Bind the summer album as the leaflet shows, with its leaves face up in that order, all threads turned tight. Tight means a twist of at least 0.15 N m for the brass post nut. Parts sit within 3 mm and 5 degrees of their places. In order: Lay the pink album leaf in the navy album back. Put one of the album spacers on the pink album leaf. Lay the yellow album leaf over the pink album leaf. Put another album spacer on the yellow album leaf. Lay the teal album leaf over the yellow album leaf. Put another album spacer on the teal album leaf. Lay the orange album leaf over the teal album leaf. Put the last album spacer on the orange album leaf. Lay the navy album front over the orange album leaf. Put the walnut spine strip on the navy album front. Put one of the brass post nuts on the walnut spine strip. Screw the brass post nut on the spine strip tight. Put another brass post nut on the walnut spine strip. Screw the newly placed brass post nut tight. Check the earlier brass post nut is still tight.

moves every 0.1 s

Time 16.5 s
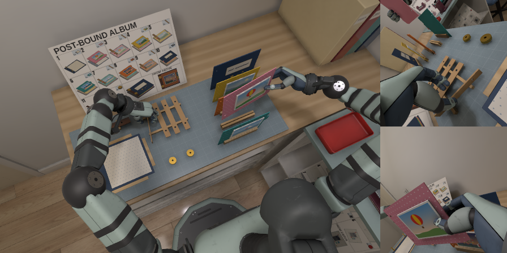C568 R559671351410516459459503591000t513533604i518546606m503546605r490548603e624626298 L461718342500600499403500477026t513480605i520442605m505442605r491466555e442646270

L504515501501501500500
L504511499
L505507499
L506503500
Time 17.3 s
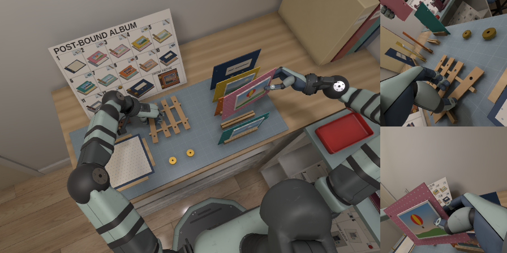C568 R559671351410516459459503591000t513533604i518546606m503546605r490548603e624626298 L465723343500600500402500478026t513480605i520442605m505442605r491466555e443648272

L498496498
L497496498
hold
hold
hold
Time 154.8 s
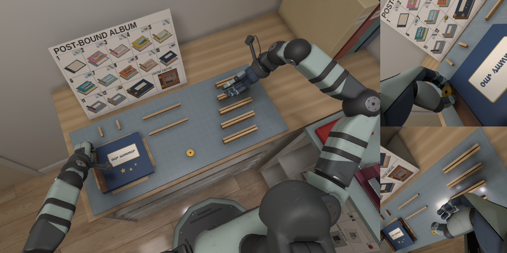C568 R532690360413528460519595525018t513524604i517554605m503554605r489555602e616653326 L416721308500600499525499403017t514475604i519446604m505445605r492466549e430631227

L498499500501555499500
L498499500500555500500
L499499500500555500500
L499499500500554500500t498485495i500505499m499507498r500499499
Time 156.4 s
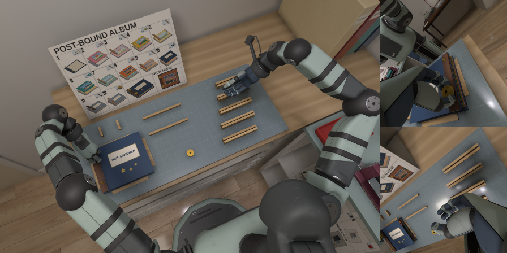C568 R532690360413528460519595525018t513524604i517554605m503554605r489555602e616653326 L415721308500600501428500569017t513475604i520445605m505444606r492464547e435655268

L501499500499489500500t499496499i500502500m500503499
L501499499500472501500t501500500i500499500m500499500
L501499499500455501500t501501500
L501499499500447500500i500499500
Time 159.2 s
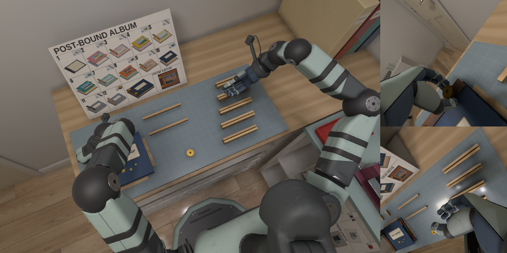C568 R532690360413528460519595525018t513524604i517554605m503554605r489555602e616653326 L416721308500600500595500531029t513481604i520440605m505440606r492466555e454631267

Lt500496500i500505500m501506499
hold
L499499498500501500500i500505500m499500500
L500499499500503500500t499497501i501500500m500499500
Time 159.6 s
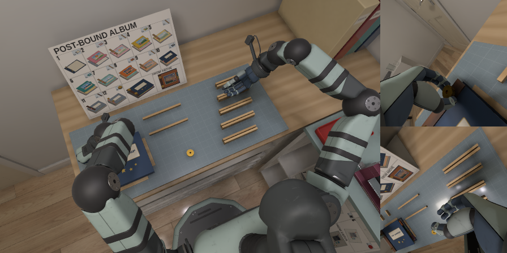C568 R532690360413528460519595525018t513524604i517554605m503554605r489555602e616653326 L416721308500600500595500531022t513478604i520444606m506443605r492466555e454631267

L501499499500505500500t499500500i500501500m500501500
L500500499500514500500t500495499i500503499m500504499r500500499
L499500498500533500500t501493498i499505499m500506499r500500497e484489476
L499500497501548500500t501492497i499505498m500505498
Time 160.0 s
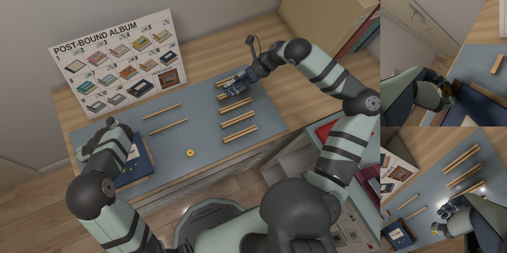C568 R532690360413528460519595525018t513524604i517554605m503554605r489555602e616653326 L416721309500600499600500504019t513477604i520445605m505444605r492466554e451628261

L499500497501553499500t500490497m500505498
L499500498500554500500t499489497i499505499m500505498r500500498
L499500499500553500500t499487497i499506499m499506498r500500498
L499500499500552499500t499486496r500500498
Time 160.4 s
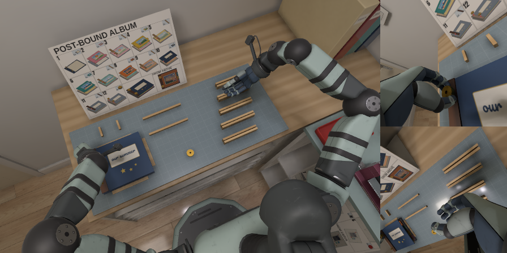C568 R532690360413528460519595525018t513524604i517554605m503554605r489555602e616653326 L416721308500600499572500431018t514476604i520446605m505445605r492466551e438626239

L498500499501553499500i499506498r500500498
L498500499501555500500t499484495i499508498m500508498r500500498
L498500499501555500500r500500498
L498499500500555500500
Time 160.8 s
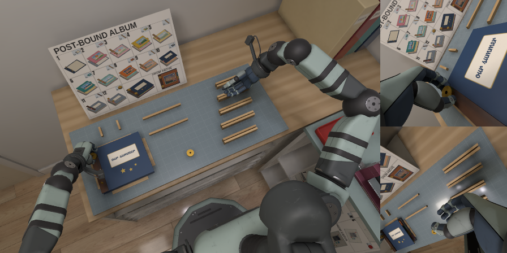C568 R532689360413528460519595525018t513524604i517554605m503554605r489555602e616653326 L416721308500600500499500400017t514476604i520447605m505446605r492466549e428634225

L498499500500555500500
L498500500500554500500t498484495r500499499
L498499500500554499500
L499499500500555499500
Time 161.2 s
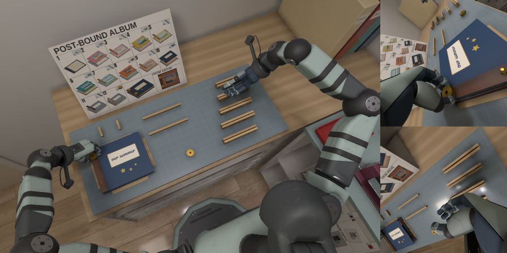C568 R532690360413528460519595525018t513524604i517554605m503554605r489555602e616653326 L415721308500600500426500433017t514476604i520446605m505446605r492465548e426640237

L499500501500555500500
L500500501500555500500t497484495m500508497r500499499
L500499501500555500500
L500499501500555500500
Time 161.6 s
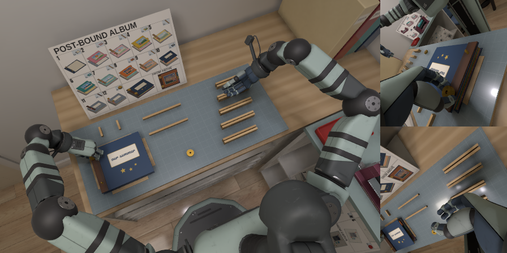C568 R531690360413528460519595525018t513524604i517554605m503554605r489555602e616653326 L415721308500600500401500510017t514476604i520446606m505445606r492464547e429650256

L501499501500555500500e520519538
L501499501500548500500
L502499501500527501500
Lt497486495m500509496
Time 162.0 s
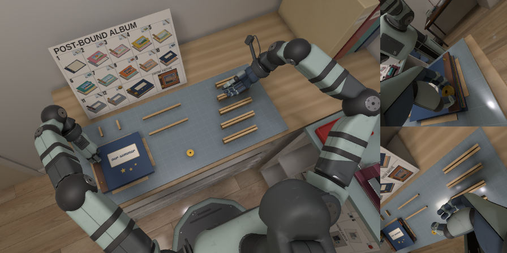C568 R532690360413528460519595525018t513524604i517554605m503554605r489555602e616653326 L415721308500600500427500568017t513475604i520446606m505445606r492464547e435655268

hold
hold
L501499500500496500500t498490497i499505498m500506497
L501499500500489500500t500498500i500501500m500502500
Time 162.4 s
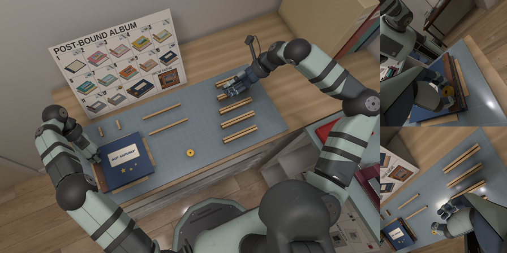C568 R532690360413528460519595525018t513524604i517554605m503554605r489555602e616653326 L415721308500600500426500567018t512475604i520446605m506444605r492464547e435655268

L501499500500472500500t501500500i500499500m499500500
L501499500500455501500t501501500
L500499500500447501500t501501500i500499500m500500499
L500499499500445500500t500501500m500499500
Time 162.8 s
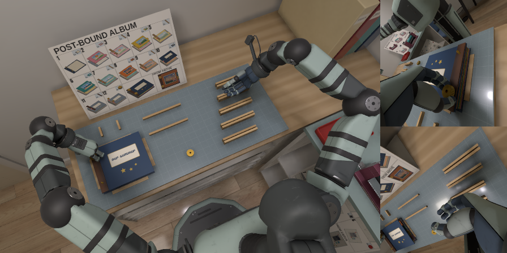C568 R532690360413528460519595525018t513524604i517554605m503554605r489555602e616653326 L415721309499600500401499514022t513477604i520443606m505443606r492464547e429650257

L500499499500446500500t500504500i499497500m500497500
L500499498500446500500i499497499m500496500
L500499498500446500500
L501499499501446500500i500498500r500501503e496486458
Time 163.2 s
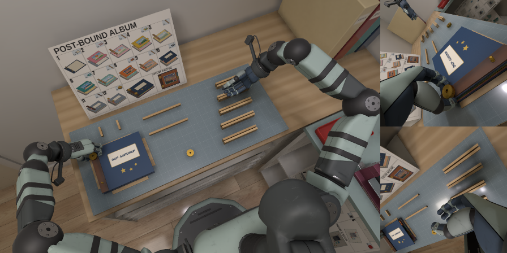C568 R532690360413528460519595525018t513524604i517554605m503554605r489555602e616653326 L415721308500600499423500436028t512480604i520440605m505439606r492464547e426641238

L501499499501446501500r500502505
L500500499500447501500t500501500m500501500r500502506
L500499500500447501500r500501505e505490484
L501499500500446500500i500501500r500500504
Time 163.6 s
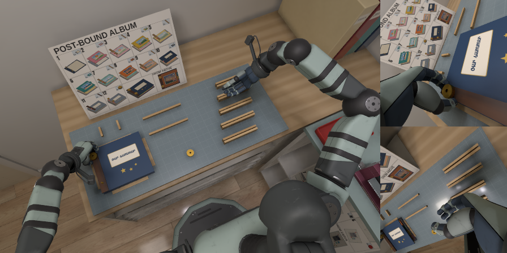C568 R532690360413528460519595525018t513524604i517554605m503554605r489555602e616653326 L415721308500600499495499400029t512481604i520439606m505439606r492466553e427635225

L501499500500447500500
L501499500500448501500
L501499500500448501500
L501499500500448501500
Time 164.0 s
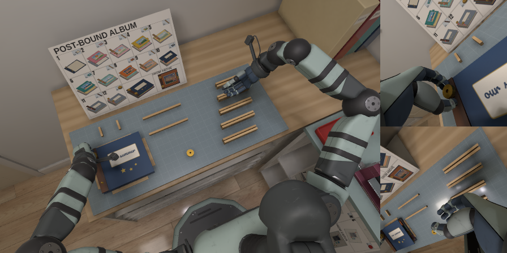C568 R532690360413528460519595525018t513524604i517554605m503554605r489555602e616653326 L415721308500600500568499427029t512481604i520440606m505440606r492466555e436627236

L501499500500447501500
L501499501501446500500
L501500500501446500500
L501500499500447500500e522521546
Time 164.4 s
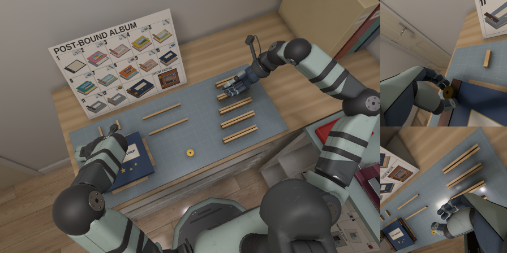C568 R532690360413528460519595525018t513524604i517554605m503554605r489555602e616653326 L415721308500600500599500489029t512481604i520440606m505440606r492466555e450627259

L502500500500464500500
L501500499500486500500
L500499498
hold
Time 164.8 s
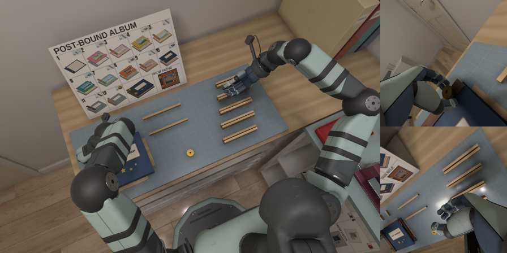C568 R532690360413528460519595525018t513524604i517554605m503554605r489555602e616653326 L416721308500600500595500532029t512481604i520440606m505440606r492466555e454631267

hold
hold
Lt500498501i500504500m500503500
L499500499t500496501i500506500m500506500
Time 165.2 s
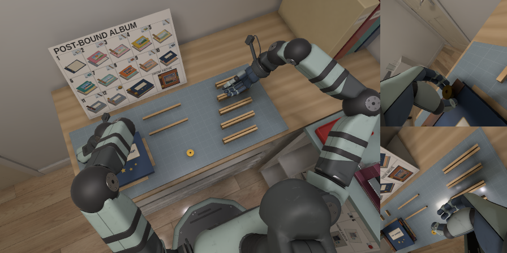C568 R532690360413528460519595525018t513524604i517554605m503554605r489555602e616653326 L416721309500600500595500531028t512481604i520441606m505440606r492466555e454631267

L499500498500501500500t500496500i500506500
Lt500494500i500505500m500505500
L500500499500504500500t501495499i500503499m500502499
L500500499500510500500t501489497i499505498m500504498r500500498
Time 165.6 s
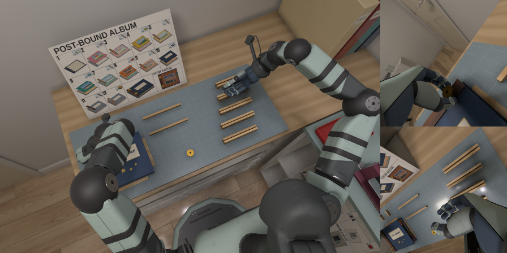C568 R532690360413528460519595525018t513524604i517554605m503554605r489555602e616653326 L416721308500600500596500528020t513478605i520445606m505445606r492466555e453631266

L500500499500527500500t502483494i499508497m500507496
L499500498500545499500t501484495r500500497
L499499498500553499500t501488497m500505498
L499499498501554500500t500487497m500505499r500500498
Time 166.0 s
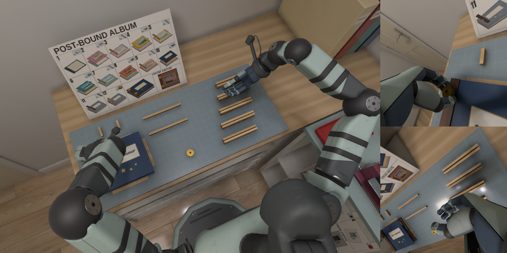C568 R532690360413528460519595525018t513524604i517554605m503554605r489555602e616653326 L416721308500600499598500480018t513476604i520446605m505446605r492466552e446625252

L499500499501553500500t500486496i499509498m500506498r500500498e462506446
L499500499500552499500t501483494i498510497m500507497r500500498
L499500499500553499500r500500498
L499500499500554500500r500500498
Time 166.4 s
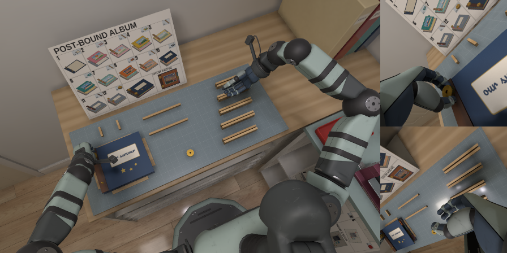C568 R532690360413528460519595525018t513524604i517554605m503554605r489555602e616653326 L415721308501600500544499410018t513477604i520446605m506446605r492466550e432630230

L499499499500554500500t501483495r500499498
L499499499500554500500
L499499499500555500500
L499499499500555499500
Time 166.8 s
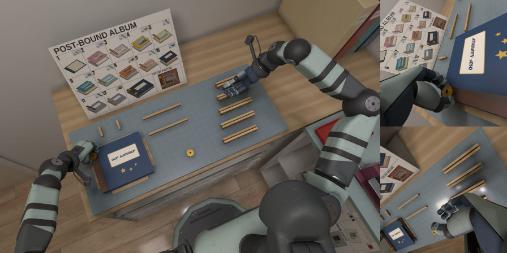C568 R532690360413528460519595525018t513524604i517554605m503554605r489555602e616653326 L415721308499600500464500407018t514476604i520446605m506446604r492465548e426637228

L500499499500555499500t500483495i499510497m499506498r500499499
L500499499500554500500
L500499499499554500500
L501499500499555500500
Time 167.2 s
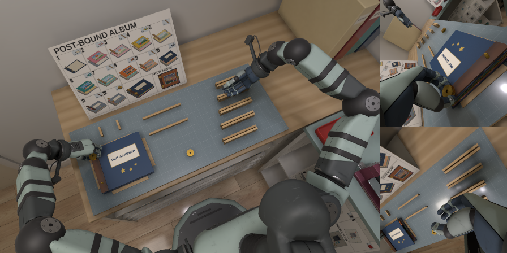C568 R531690360413528460519595525018t513524604i517554605m503554605r489555602e616653326 L415721308500600501411500454017t514476604i520445606m505446605r492464547e426644245

L501499500499555500500
L501499499499554500500
L501499499499554500500e519521540
L501499499499552500500t499485495i498512496
